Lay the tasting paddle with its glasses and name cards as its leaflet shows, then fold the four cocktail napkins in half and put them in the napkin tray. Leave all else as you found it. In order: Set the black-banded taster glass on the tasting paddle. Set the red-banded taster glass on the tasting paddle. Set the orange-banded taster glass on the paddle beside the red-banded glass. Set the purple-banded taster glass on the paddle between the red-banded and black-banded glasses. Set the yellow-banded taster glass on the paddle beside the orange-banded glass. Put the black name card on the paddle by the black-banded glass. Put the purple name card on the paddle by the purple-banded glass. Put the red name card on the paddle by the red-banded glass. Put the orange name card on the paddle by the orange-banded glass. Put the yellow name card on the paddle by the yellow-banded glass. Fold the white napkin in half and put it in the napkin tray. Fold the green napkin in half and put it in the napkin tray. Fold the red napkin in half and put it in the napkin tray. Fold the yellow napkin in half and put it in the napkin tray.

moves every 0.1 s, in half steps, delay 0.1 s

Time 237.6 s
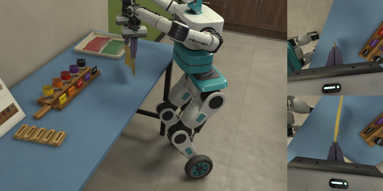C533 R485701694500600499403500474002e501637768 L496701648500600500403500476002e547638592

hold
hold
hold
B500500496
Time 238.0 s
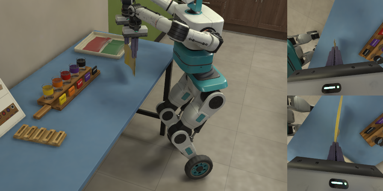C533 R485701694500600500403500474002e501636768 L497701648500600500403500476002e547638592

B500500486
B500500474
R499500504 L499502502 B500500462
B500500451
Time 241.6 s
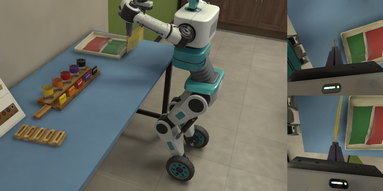C533 R506701769497600501409497541002e567637814 L486701726498600502409497541002e489638650

R450502536508488520500 L468502527508488521500
R444502536510488522500 L462502527509488524500
R443502534509490524500 L460502527509490524500
R443504532509492524500 L456502525509492524500e506488513
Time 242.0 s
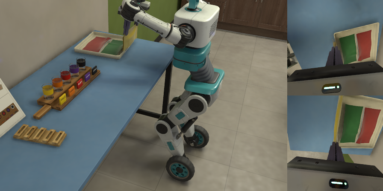C533 R495702776482598506407481532002e568639816 L479702731483598507408481533002e490636652

R444504530508494526500 L454504525507492523500
R443504526508496526500 L449502521509496524500
R443502521508498526500e501502503 L445504520508498526500
R441504519508500526500 L442504517508498526500
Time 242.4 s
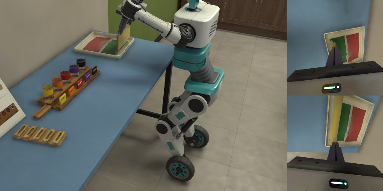C533 R483703782465593511411463527002e569640817 L469702737465593511411463528002e491635654

R441504519508500528500 L439506518508500528500
R439506518508500528500 L439508518508500528500
R439508518508500528500 L439510518508500528500e499504508
R441512519508500526500 L440510516508500526500
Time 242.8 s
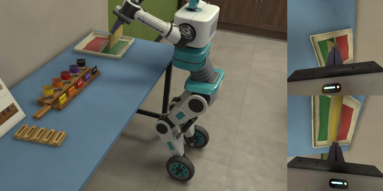C533 R470704786447583516420445524002e567643817 L456704741448584516420445525002e490636656

R444514517507500523500 L444512515507500523500
R451518515505500518500 L451520513505500518500
R458524512504500514500 L456526511504500514500
R467524510503502509500 L465524510503498509500
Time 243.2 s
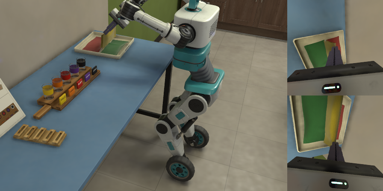C533 R458707789435574519429433521002e564648817 L445708744436574520430433522002e489640658

R477520507502502507500 L477520505502498507500
L489510503
hold
R500500500
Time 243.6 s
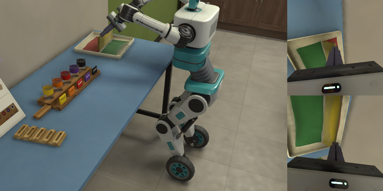C533 R454711791433571521432429521002e563650816 L440711745432571520432429521002e488642659

R500500500
hold
hold
hold
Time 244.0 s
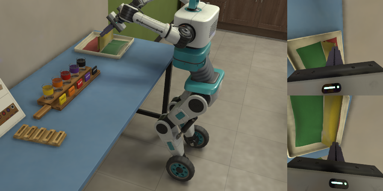C533 R454711791433571520432430521002e563650816 L440711745432571520432429521002e488642659

hold
hold
hold
hold
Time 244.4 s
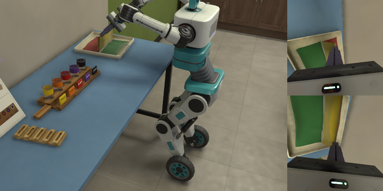C533 R454711791433571520432430521002e563650816 L440711745432571520432429521002e488642659

L498500499
hold
R500508500e499496497 L501506498
R502516501 L503516499
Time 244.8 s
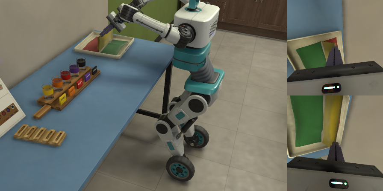C533 R454711791433571520432430521002e562649816 L440711745432571520432429521002e488642659

R504522499 L505522497
R511526499 L510524495
R518522495 L517522493e500500500
R525520494 L524522491
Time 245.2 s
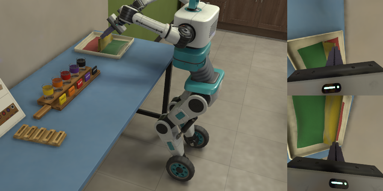C533 R456716790432571520432429521002e563651817 L442716744432571520432429521002e488644659

R527520494 L528520492500500500500
R527522494501500498500 L526522492
R526524492 L524522491499500497500
R525522494499500497500 L524522491
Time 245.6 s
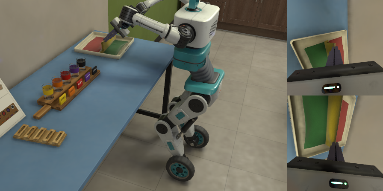C533 R461720789433571520432430521002e564652818 L447720743432571521432429520002e487645659

R525522494499500497500 L524524491499500497500
R525524494499500496500 L524524491499500496500
R523524493 L524524491
R523524495499500496500 L524524491499500497500
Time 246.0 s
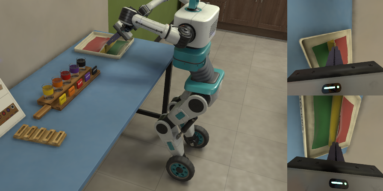C533 R467725787434573520430431521002e566655820 L453725741435573521430431521002e486647659

R525524494 L523524493497500497500
R525524494499500497500 L523522493
R525522494499500496500 L526522492499498496500e500502506
R525522494 L526522492499500496500
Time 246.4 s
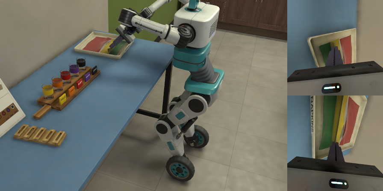C533 R472730785436574519429433521002e567656821 L458730740436574520429433522002e486648660

R525520494e502500501 L524520491497500497500
R523520493499502497500e500502500 L524520491
R518514495499502496500 L519516494499500497500
R514512496 L514512496
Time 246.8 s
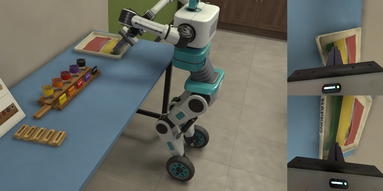C533 R478735783438576519428435522002e568657822 L464735738438576519428435522002e486649661

R509508499 L508506496
hold
hold
hold
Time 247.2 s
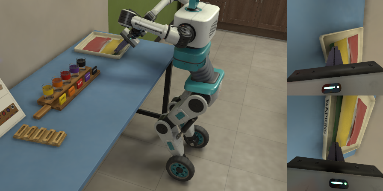C533 R479736783438576519427435522002e568658822 L465736737438576519427435523002e486650661

hold
R502498501501500498500 L502500501499498497500
R504498501 L504500499
R504498499499500497500 L504498499499500497500
R504498499 L505498497499500497500
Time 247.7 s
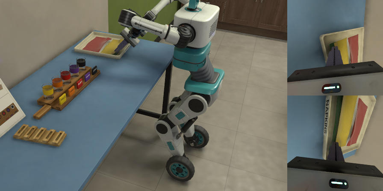C533 R480736783439577518426437522002e568657822 L466736738439577518426437522002e486650661

hold
hold
hold
R500500500501500498513 L500500500500500500513
hold
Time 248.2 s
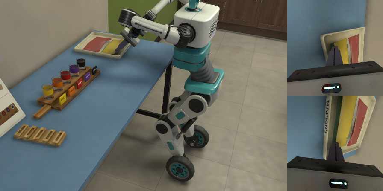C533 R480736783440578518425437522002e568657822 L466736737440578518425437523002e486649661

hold
hold
L500500500
hold
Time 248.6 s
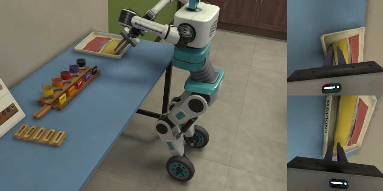C533 R480735783440578518425437522015e568657822 L466736737440578518425437523015e486650661

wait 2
R512490496 L511490497
R523478493 L523478493499500497500
R533464490497500495500 L533464490497500495500
R538454487497500491500 L537454489497500491500
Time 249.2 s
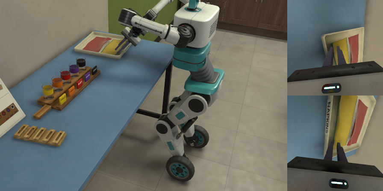C533 R482733782440578518425437522015e570655823 L468733736440578518425438523015e486648660

R537446489496500486500 L537446489496500486500
R537446489494500481500 L537446489495500482500e512462477
R535454488494502479500 L537454489494500479500
R537462489494502479500 L537462489492500479500
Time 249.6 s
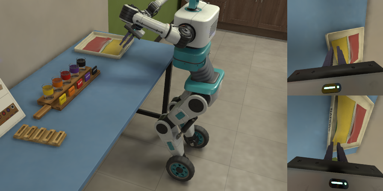C533 R492721779450585515419447525015e575646823 L478721734450585516418448525015e489639655

R538468487494500479500e509470492 L535468488492502480500
R540468488494502479540 L537468489494502481540
R542470487492504479540 L537470489494502479540
R542472487492504479540 L537474489492502479540
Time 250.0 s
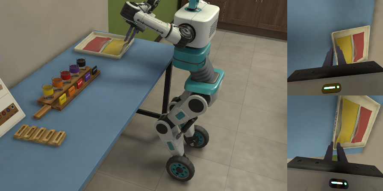C533 R500713777463592512412462528015e577641822 L486714731464592512412462528015e490637652

R542476487492504479540 L535476488492504479540
R545476485493504477540 L537476489492506479540
R545480485493504477540 L537480489493506477540
R545484485493506477540 L537484489491506476539
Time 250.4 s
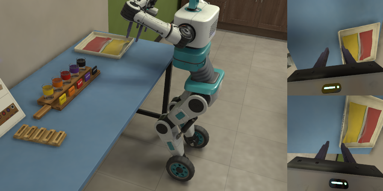C533 R510708773479598507408478532063e577639821 L494708729480598507408478533071e490637651

R542488487492506479526 L533488488490504478500e501500504
R540492486492506480500 L531492489492504480500e501498504
R533496490493504483500 L526496492493506483500
R523498493496504486500 L518498495496504488500
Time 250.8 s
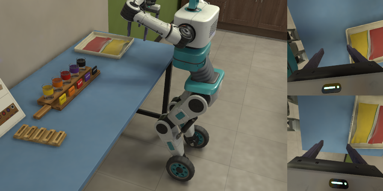C533 R519706771495600502407495537100e577638821 L501706727496600502407495537100e490637652

R512500496 L509502497498502493500
R505500497499500497500 L503500499499500497500
L500500500
hold
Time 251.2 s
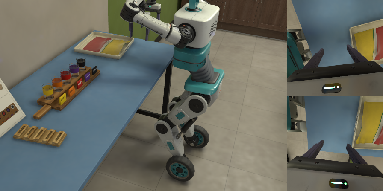C533 R521705770500600500408500538100e577638821 L503706726500600500408500538100e489638652

hold
hold
hold
hold
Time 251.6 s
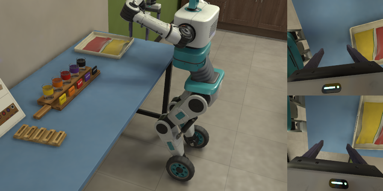C533 R521705770500600500408500538100e577638821 L503706726500600500408500538100e489638652

hold
hold
hold
hold
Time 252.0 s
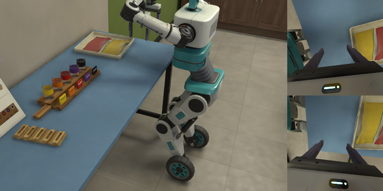C533 R521705770500600500408500538100e577638821 L503706726500600500408500538100e489638652

hold
hold
hold
hold
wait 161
done
